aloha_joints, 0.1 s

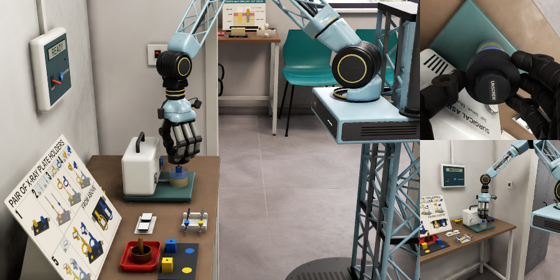R joints 30 44 49 115 -47 44 -80, 643 85 134, -1 2 -100, -60 80 2, 62, tips 0 -40 175, 30 33 177, 0 45 179, -30 33 177. Torso joints 543. Base. Camera 619 1759 787, -4 -94 -35, -100 5 -1
[0.526, 0.772, 0.854, 2.000, -0.819, 0.766, -1.395, 0.41, 0.000, -0.040, 0.175, 0.030, 0.033, 0.177, 0.000, 0.045, 0.179, -0.030, 0.033, 0.177, 0.543, 0.000, 0.000, 0.000]

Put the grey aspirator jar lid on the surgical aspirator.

[0.517, 0.780, 0.845, 1.998, -0.825, 0.760, -1.388, 0.31, 0.000, -0.015, 0.168, 0.030, 0.023, 0.175, 0.000, 0.019, 0.174, -0.030, 0.024, 0.175, 0.543, 0.000, 0.000, 0.000]
